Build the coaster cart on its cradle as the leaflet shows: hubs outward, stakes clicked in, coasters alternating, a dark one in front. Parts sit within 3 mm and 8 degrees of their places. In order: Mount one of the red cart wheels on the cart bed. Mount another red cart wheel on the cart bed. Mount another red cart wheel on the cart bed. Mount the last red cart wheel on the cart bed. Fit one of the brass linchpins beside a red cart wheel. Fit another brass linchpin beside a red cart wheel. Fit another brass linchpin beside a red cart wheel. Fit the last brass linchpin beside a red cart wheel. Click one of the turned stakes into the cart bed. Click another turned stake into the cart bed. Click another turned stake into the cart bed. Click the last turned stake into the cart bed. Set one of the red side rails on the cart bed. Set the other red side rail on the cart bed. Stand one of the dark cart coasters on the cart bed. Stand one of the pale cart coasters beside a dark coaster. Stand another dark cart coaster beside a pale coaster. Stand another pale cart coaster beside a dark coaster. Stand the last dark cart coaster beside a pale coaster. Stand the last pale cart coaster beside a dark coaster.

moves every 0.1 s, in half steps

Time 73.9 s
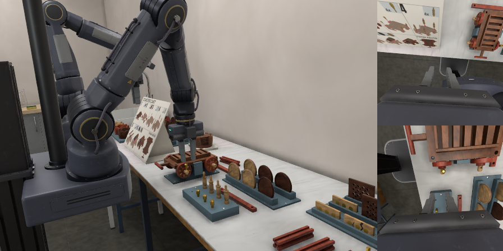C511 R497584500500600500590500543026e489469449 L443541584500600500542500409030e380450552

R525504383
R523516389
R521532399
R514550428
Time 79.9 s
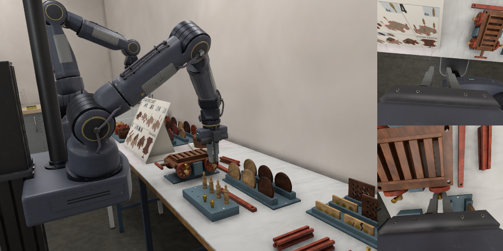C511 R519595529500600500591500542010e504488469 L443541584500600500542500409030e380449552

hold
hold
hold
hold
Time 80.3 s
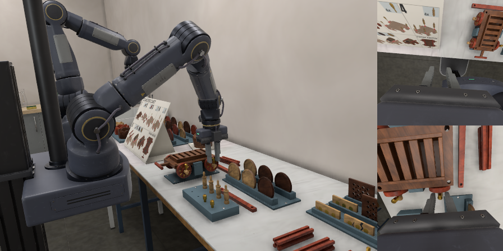C511 R519595529500600500591500542023e504488469 L443541584500600500542500409030e380450552

hold
R499496497
R499480497
R500462496
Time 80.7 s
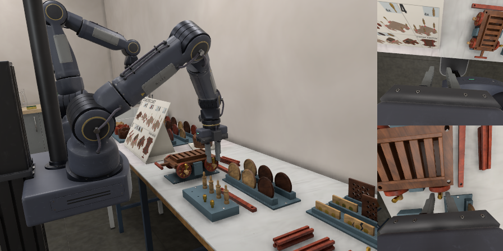C511 R519594528500600500591500542026e504487468 L443541584500600500542500409030e380450552

R494446481
R490442458
R485460426
R480484400
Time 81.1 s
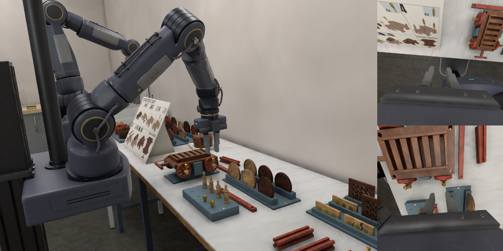C511 R518584521501600501591499542026e499479460 L443541584500600500542500409030e380449552

R477498386
R475500384
R476500388
R476500388
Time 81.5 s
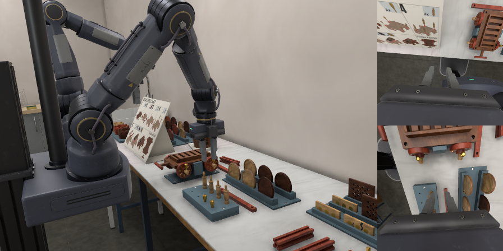C511 R513584498501600501591499542026e492472444 L443541584500600500542500409030e380450552

R477500386
R478504389
R477516391
R478532400
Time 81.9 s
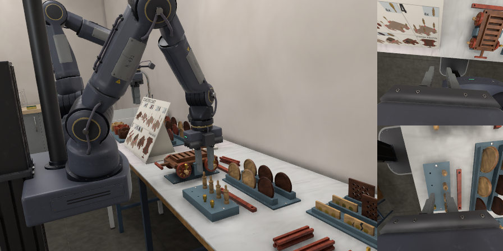C511 R509585475500600501591499542026e483467431 L443541584500600500542500409030e380450552

R485550432e509516476
R491556467
R495540490
hold
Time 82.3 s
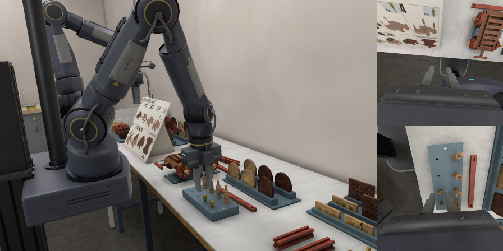C511 R507595466500600501591500542026e487470428 L443541584500600500542500409030e380450552

R498500499
hold
R500502500
R500516500
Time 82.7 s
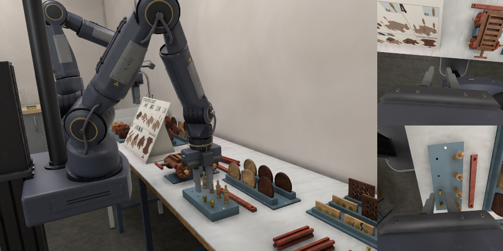C511 R507595466500600500591500542026e487471429 L443541584500600500542500409030e380450552

R498532499498498499500
R498534499
R498528499
R498516499
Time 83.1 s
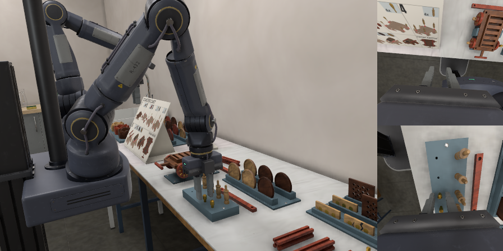C511 R507602466500600500590500543026e492474432 L443541584500600500542500409030e380450552

hold
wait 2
R497498501500500500474
hold
hold
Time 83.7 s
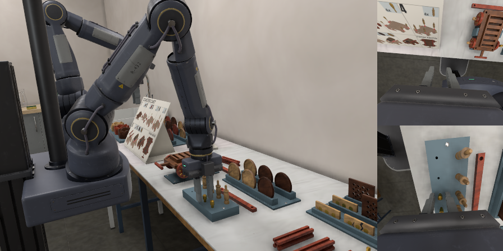C511 R507603466500600500590500543026e493475432 L443541584500600500542500409030e380450552

R498500499
hold
hold
R498486499
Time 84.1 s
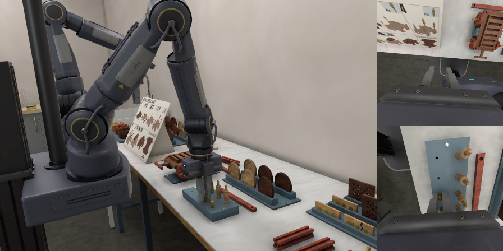C511 R507603466500600499590500543010e493475432 L443541584500600500542500409030e380450552

R498464499
R497440503
R495422509
R487422534
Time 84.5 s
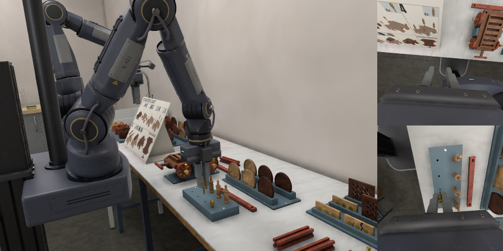C511 R506590467501600499590500543010e484468429 L443541583500600500542500409030e380450552

R476440570
R466460596
R462468607
R458470610502502501500
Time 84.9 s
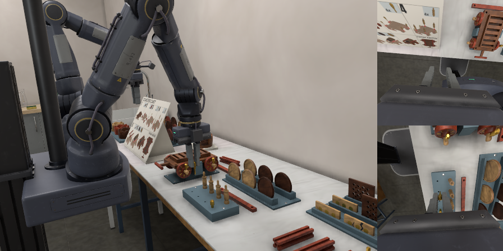C511 R500582486500600499590500543010e482465435 L443541584500600500542500409030e380450552

R459472608
R460472607
R460474605500500500500e521510563
R459472609
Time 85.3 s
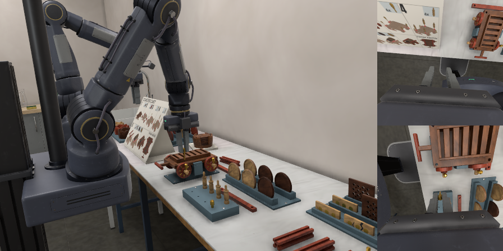C511 R492576508500600499591500542010e486466448 L443541584500600500542500409030e380450552

R462474607
R459478609
R459486609
R460496607
